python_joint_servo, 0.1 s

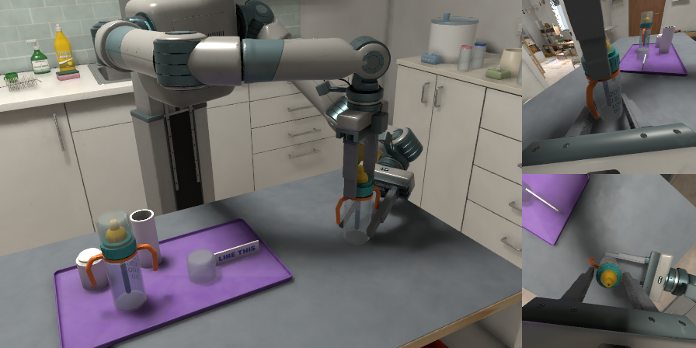R joints 93 13 -94 65 -86 88 42, 735 -59 133, 0 0 -100, -17 99 0, 70. L joints 46 14 -40 70 91 -59 119, 735 -61 32, 16 -90 -40, -98 -18 0, 57. Torso joints 686. Base. Camera 1229 -753 563, -68 59 -43, 67 74 -4
right.servo_j([1.624, 0.225, -1.635, 1.127, -1.503, 1.543, 0.730])
right.gripper.move(0.070)
left.servo_j([0.803, 0.252, -0.705, 1.218, 1.594, -1.025, 2.080])
left.gripper.move(0.057)
torso.move(0.686)
base.move(0.000, 0.000, 0.000)

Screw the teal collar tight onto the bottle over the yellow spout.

right.servo_j([1.618, 0.226, -1.623, 1.129, -1.512, 1.552, 0.121])
left.servo_j([0.804, 0.252, -0.706, 1.218, 1.592, -1.024, 2.081])
left.gripper.move(0.053)
